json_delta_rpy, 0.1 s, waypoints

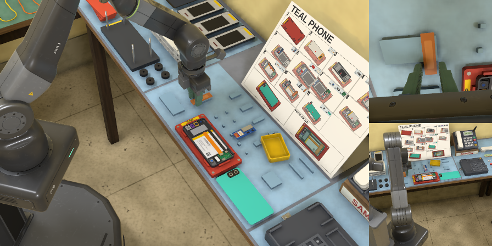R 484 309 23, 5 5 -100, 70 -71 0, 27. Base. Camera 696 -681 1087, -16 63 -76, 97 24 0

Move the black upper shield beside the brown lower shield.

{"arm": {"position": {"x": 2.4, "y": -14.1, "z": 16.1}, "rotation": {"roll": 0.4, "pitch": -0.1, "yaw": -0.5}}, "base": {"forward": 0.0, "left": -0.1, "turn_left": 0.0}}
